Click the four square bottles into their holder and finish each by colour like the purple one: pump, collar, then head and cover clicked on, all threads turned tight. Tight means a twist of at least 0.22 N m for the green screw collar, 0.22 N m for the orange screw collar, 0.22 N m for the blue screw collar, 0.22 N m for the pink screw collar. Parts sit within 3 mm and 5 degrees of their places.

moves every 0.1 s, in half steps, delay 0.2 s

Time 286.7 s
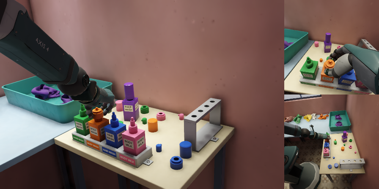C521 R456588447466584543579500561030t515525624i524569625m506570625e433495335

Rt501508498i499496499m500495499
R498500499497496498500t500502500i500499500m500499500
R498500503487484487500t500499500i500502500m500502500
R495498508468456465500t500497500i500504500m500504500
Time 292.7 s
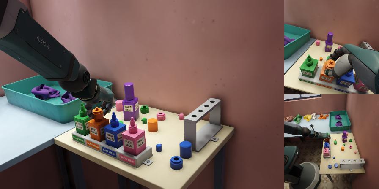C521 R456588447467585541578500563029t514524624i524567625m507569624e433496335

hold
R499502502497496498500t503510498i499496499m499495499
R498500503489488491500t501503500i500499500m500498500
R495498508472462470500t500499500i500501500m500501500
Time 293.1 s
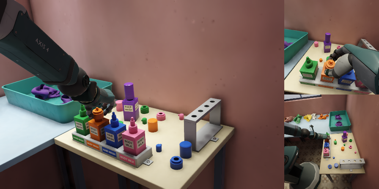C521 R456588447467584543579500561029t513524624i524567625m507569624e433495335

R492496512458434451500t499497500i500503500m500503500
R491496511460416441500t499497500i500504500m500504500
R490498508472410437500i500503500
R488498504485408435500i500503500m501500500
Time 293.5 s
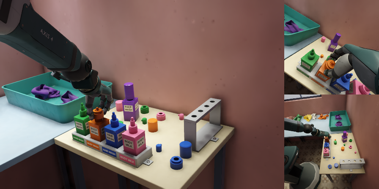C521 R456588447482598512552499585034t514521624i524569625m507572624e434496338

R486500500494408432500m500499500
R487502494506412428500i500502500m500500501
R487504491517422430500t501500500
R493504493515454455500
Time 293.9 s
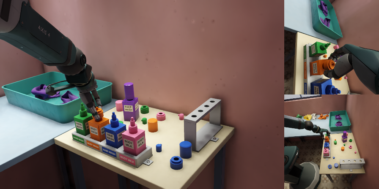C521 R456588448522597503493499600038t514520625i524573625m507573624e433496341

R497502498505484484500
hold
hold
R500498500499502502500t501506500i500495500m499494500
